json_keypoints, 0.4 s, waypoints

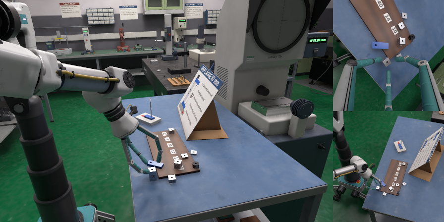R 453 -284 63, 42 0 -91, 47 -86 21, 44, tips 0 -28 200, 24 14 200, -25 14 199. Base. Camera 422 -883 498, 14 91 -38, 99 -17 -3
{"arm": {"points": [402.1, -284.7, 172.3, 437.6, -256.8, 56.7, 467.6, -311.5, 70.2], "thumb": [0.0, -28.4, 199.7], "index": [24.4, 14.2, 199.6], "middle": [-24.5, 14.0, 199.4]}, "base": [0.0, 0.0, 0.000]}

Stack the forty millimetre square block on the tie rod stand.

{"arm": {"points": [403.0, -285.1, 136.9, 438.3, -256.7, 21.3, 468.8, -311.2, 34.9], "index": [24.5, 14.3, 199.5], "middle": [-24.5, 14.1, 199.4]}}
